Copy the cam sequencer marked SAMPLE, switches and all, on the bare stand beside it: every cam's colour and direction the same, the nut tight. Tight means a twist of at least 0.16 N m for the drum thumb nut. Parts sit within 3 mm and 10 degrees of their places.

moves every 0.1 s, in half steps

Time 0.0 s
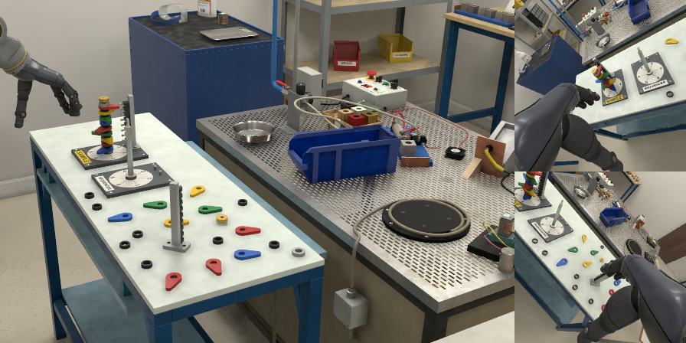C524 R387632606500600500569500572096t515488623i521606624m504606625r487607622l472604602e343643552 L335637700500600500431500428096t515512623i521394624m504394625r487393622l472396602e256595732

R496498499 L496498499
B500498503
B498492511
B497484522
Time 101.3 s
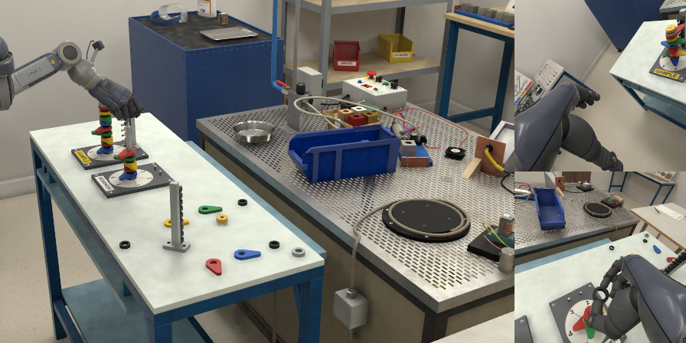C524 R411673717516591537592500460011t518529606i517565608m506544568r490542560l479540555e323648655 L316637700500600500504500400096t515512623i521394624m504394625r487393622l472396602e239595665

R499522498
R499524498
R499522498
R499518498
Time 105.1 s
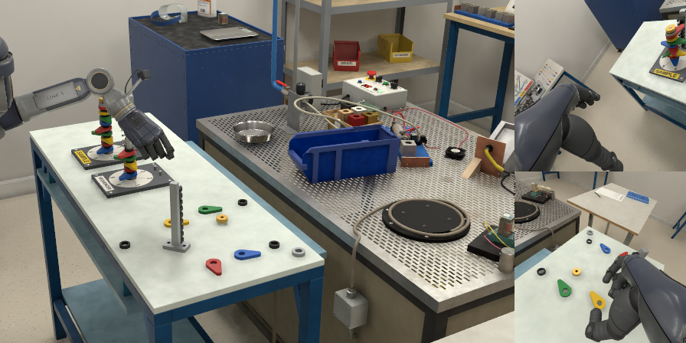C524 R443679665531591526563501422028t516517606i516576608m506543574r490540566l478539559e336655657 L316637700500600500504500400096t515512623i521394624m504394625r487393622l472396602e239595665

R575488425500528500500
R575492425499528498500e577484529
R575496425499528498500
R574502427500528500500
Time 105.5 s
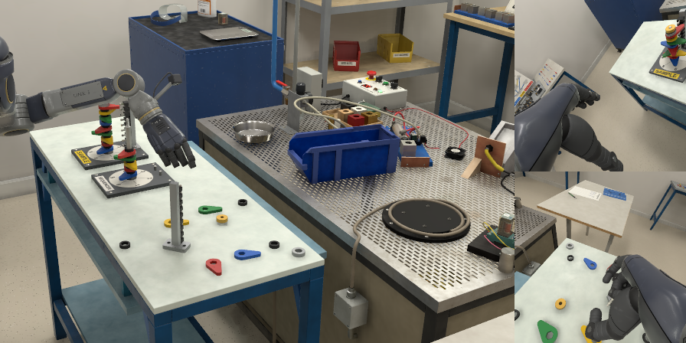C524 R460678648536592518545500411028t516517606i516576608m506543574r490540566l478539560e353652663 L316637700500600500504500400096t515512623i521394624m504394625r487393622l472396602e239595665

R574508427500530500500
R574516427501530498500
R573526429501532498500
R570538434501534498500
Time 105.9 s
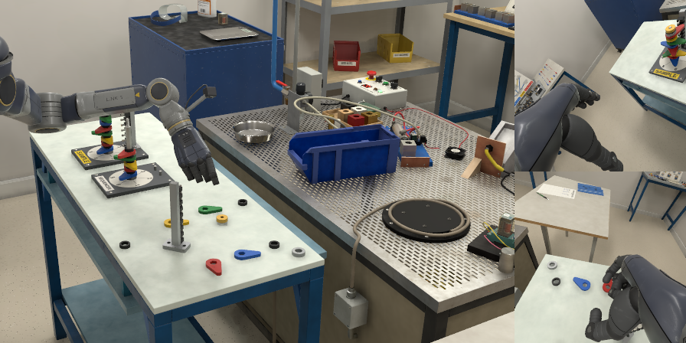C524 R477682632539592510523500403028t516517606i516576608m506543574r490540566l478539560e373651663 L316637700500600500504500400096t515512623i521394624m504394625r487393622l472396602e239595665

R564552441501534498500e584500475
R554568448501534498500e575504469
R543580458501532498500e566510462
R531586469500526500500
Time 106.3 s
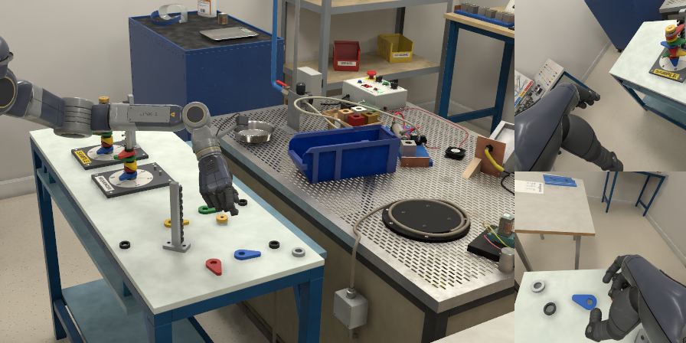C524 R490697621541591499498500400028t516517606i516576608m506543574r490540566l478539560e391652656 L316637700500600500504500400096t515512623i521394624m504394625r487393622l472396602e239595665

R518584480500518500500
R508572488501510498500
R502556494501506498500
R499534498
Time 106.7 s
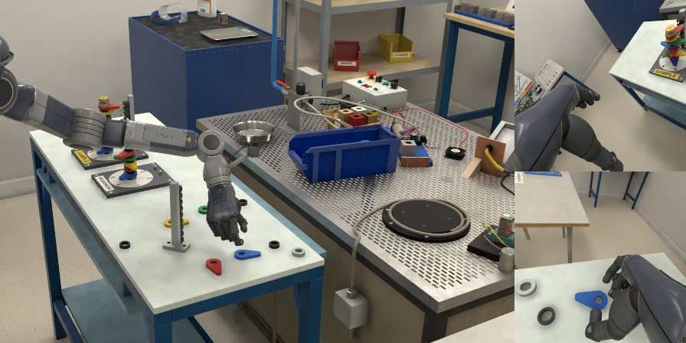C524 R493713618540591495488500401028t516517606i516576608m506543574r490540566l478539560e397656649 L316637700500600500504500400096t515512623i521394624m504394625r487393622l472396602e239595665

hold
hold
hold
hold
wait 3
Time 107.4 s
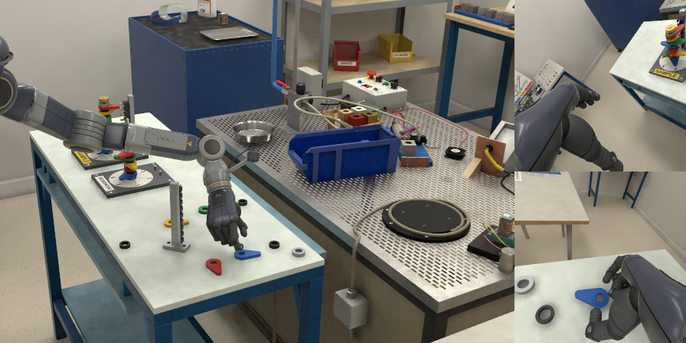C524 R493715618540591495488500401028t516517606i516576608m506543574r490540566l478539560e397657648 L316637700500600500504500400096t515512623i521394624m504394625r487393622l472396602e239595665

R499496498
hold
hold
R498498499
R499502498
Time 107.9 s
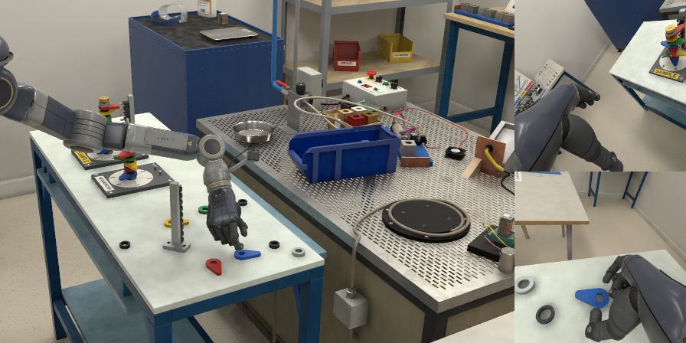C524 R493715618540591495488500401028t516517606i516576608m506543574r490540566l478539560e397657648 L316637700500600500504500400096t515512623i521394624m504394625r487393622l472396602e239595665

R496516491
R494530484
R494532486
R496526491e504504493
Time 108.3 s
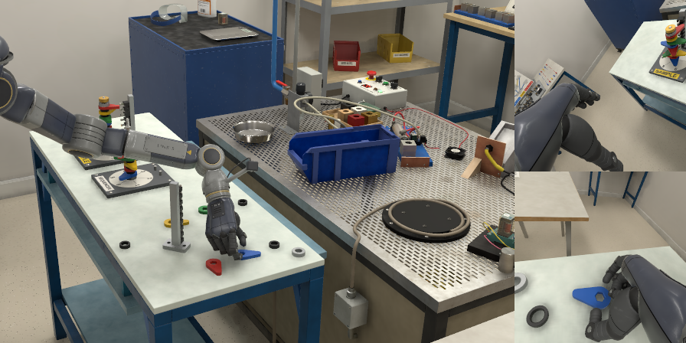C524 R492721616540591495488500401028t516517606i516576608m506543574r490540566l478539560e397659646 L316637700500600500504500400096t515512623i521394624m504394625r487393622l472396602e239595665

R497516495
R498508499t500504500i500495500
R498504499t500505500
R499502498i500495500
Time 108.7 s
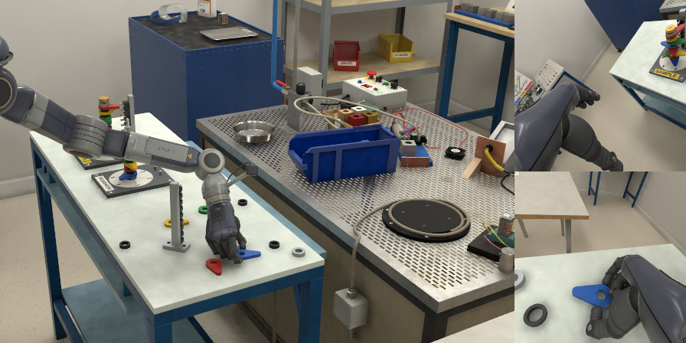C524 R492723616541591495488500401022t516521606i517572608m506543574r490540566l478539560e398659646 L316637700500600500504500400096t515512623i521394624m504394625r487393622l472396602e239595665

Ri501495500
Ri501495500
Rt500498500i500499500
Rt500500499i500498499r500500499l501500499
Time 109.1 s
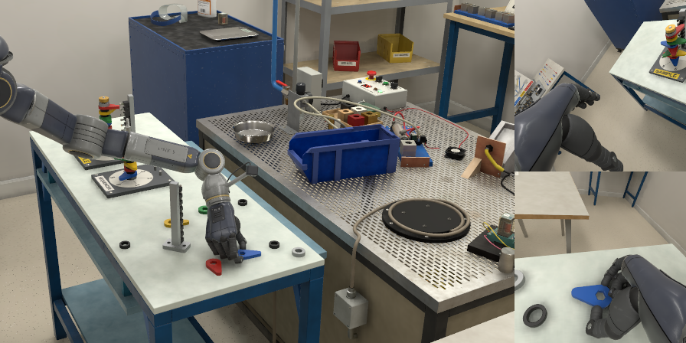C524 R492723616541591495488500401021t517521606i517569608m506543574r490540566l478539560e398659645 L316637700500600500504500400096t515512623i521394624m504394625r487393622l472396602e239595665

R498500499t500504499i500496498m500500497r500500497l501500497
R498490499t500506499i501495498
R496474499i501495498m500500497r500500497
R495450503i501495499m500500497r500500497l500500498
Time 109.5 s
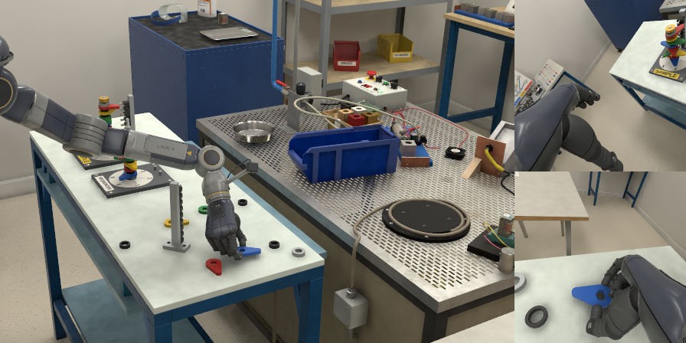C524 R492720616540591495488500401019t517522606i517569607m506543571r490540563l479540557e397659646 L316637700500600500504500400096t515512623i521394624m504394625r487393622l472396602e239595665

R492428508500496500500t500502499i500496499m500500497l500500498
R483412516500488500500m500500497r500500497l500500498e468478541
R475406524500480500500m500500497r500501498l500501498e454478546
R468410535500472500500t500502499e443484542
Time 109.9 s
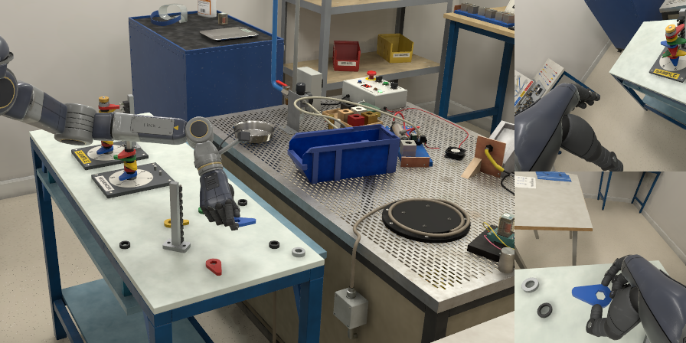C524 R488701621541591500499500400019t517523606i517569608m506544567r490540560l479540554e390655654 L316637700500600500504500400096t515512623i521394624m504394625r487393622l472396602e239595665

R464420542500466500500t500503499i501495499m500501498r500501499l500501498e438488537
R458430549500462500500t500504499i501494498m500501498r500501498e433490531
R452436553500462500500i501493498m500501498l500501498e430490527
R448444560500462500500t500505498m500501498r499501498e428492522
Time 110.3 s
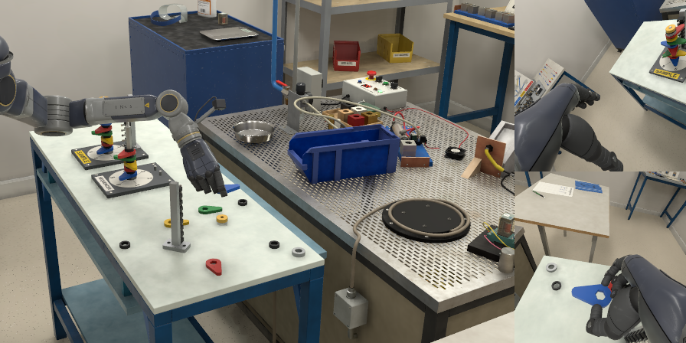C524 R479686633539591512527501404019t517523607i517569608m506545564r490541558l478541552e375652662 L316637700500600500504500400096t515512623i521394624m504394625r487393622l472396602e239595665

R445452566500464500500t500506498i501492497e427494517
R441456571500464500500t500505498i501493498m500500499r499501499e424494512
R438460574500462500500t500502499i501495499r500501499e426494507
R436466576500464500500i501496499m500499501r500501500e427496501
